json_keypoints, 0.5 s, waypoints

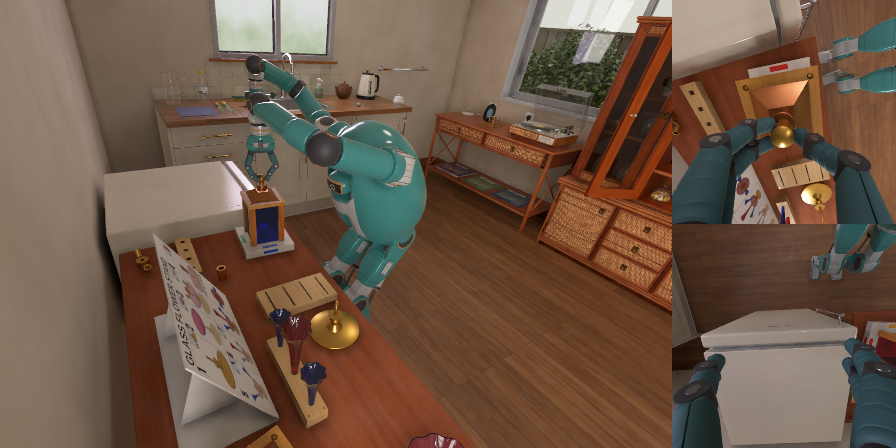R 324 -414 330, 0 0 -100, 0 100 0, 126, tips 0 -75 146, 12 74 147, -12 74 147. L 454 -8 267, 0 2 -100, -95 32 0, 17, tips 0 18 145, 12 -17 146, -12 -16 147. Base. Camera 818 1030 737, -47 -72 -51, -86 51 8
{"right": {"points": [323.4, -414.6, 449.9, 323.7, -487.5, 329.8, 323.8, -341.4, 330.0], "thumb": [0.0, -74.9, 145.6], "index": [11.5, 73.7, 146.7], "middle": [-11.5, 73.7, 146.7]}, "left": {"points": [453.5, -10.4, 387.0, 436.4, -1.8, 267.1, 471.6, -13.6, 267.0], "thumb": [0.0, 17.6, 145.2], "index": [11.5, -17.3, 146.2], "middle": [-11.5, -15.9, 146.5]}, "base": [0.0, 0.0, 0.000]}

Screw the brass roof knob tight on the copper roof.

{"right": {"points": [323.4, -414.9, 450.0, 323.3, -487.9, 330.0, 323.5, -341.8, 330.0], "index": [11.5, 73.6, 146.8], "middle": [-11.5, 73.6, 146.8]}, "left": {"points": [452.1, -10.3, 387.0, 446.6, 0.8, 267.1, 461.5, -16.2, 266.9], "thumb": [0.0, 2.8, 139.0], "index": [11.5, -6.7, 142.5], "middle": [-11.5, -4.7, 142.3]}, "base": [0.1, 0.0, 0.000]}
